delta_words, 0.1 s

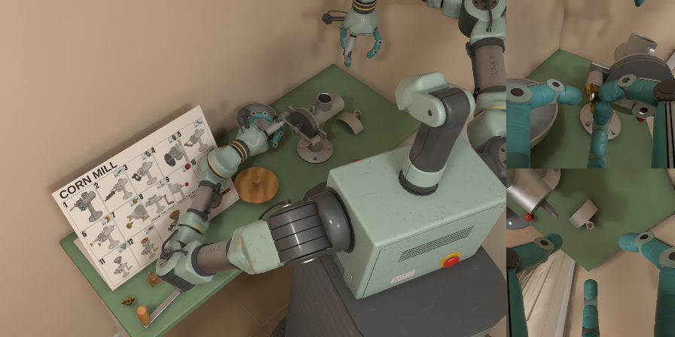R 285 959 1160, 0 100 0, 51 0 86, 68, tips 0 -42 146, 37 21 146, -36 21 147. L 71 1069 1009, 66 7 75, 54 -74 -41, 17, tips 0 18 129, 11 -13 131, -14 5 129. Base. Camera 1227, 0 79 62, 100 0 0

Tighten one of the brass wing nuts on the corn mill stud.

R right 0 close 1t500500500i500500500m500500499 L left 20 up 2 near 23 tipnear 1 tipright 1 open 14t500505502i508500501m490484502 B500500500
